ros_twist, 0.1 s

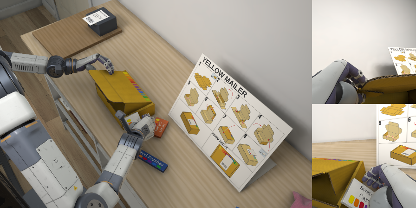R 444 -172 926, 4 72 -69, 100 -6 0, 66, tips 15 7 124, 21 88 126, 4 86 125, -13 87 122, -27 85 109. L 480 64 986, 47 -73 -49, -77 -7 -64, 0, tips 3 -41 121, 23 -49 123, 6 -56 125, -13 -61 122, -27 -52 110. Base. Camera 72 -798 1907, 38 51 -77, 80 -60 0

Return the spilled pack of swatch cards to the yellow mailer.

right_twist: {linear: {x: 0.001, y: 0.008, z: -0.005}, angular: {x: 0.00, y: 0.00, z: 0.00}}
right_gripper: {position: 0.058}
right_thumb: {thumb_x: 0.000, thumb_y: 0.010, thumb_z: 0.000}
right_index: {index_x: 0.000, index_y: -0.011, index_z: 0.000}
right_middle: {middle_x: 0.000, middle_y: -0.014, middle_z: 0.000}
right_ring: {ring_x: 0.000, ring_y: -0.013, ring_z: 0.000}
right_little: {little_x: 0.004, little_y: -0.018, little_z: -0.002}
left_twist: {linear: {x: 0.000, y: 0.000, z: 0.000}, angular: {x: 0.00, y: 0.00, z: 0.00}}
left_gripper: {position: 0.000}
left_thumb: {thumb_x: 0.000, thumb_y: 0.000, thumb_z: 0.000}
left_index: {index_x: 0.000, index_y: 0.000, index_z: 0.000}
left_middle: {middle_x: 0.000, middle_y: 0.000, middle_z: 0.000}
left_ring: {ring_x: 0.000, ring_y: 0.000, ring_z: 0.000}
left_little: {little_x: 0.000, little_y: 0.000, little_z: 0.000}
cmd_vel: {linear: {x: 0.000, y: 0.000}, angular: {z: 0.00}}
